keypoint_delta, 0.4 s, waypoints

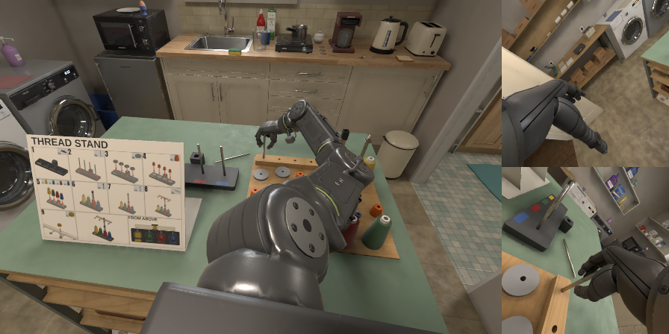R 51 522 698, -11 98 17, -90 -17 41, 17, tips 12 24 105, 20 54 106, 6 54 106, -8 34 55, -18 33 50. L -417 148 -172, 0 100 0, 99 0 -17, 81, tips 13 10 103, 18 -89 104, 3 -90 105, -11 -90 102, -24 -88 86. Base. Head -80 42. Camera 616, 0 67 74, 100 0 0

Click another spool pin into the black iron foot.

R500501500485497507515502494t500508500i500492499m500491499l500500500 L500500500 B500500501
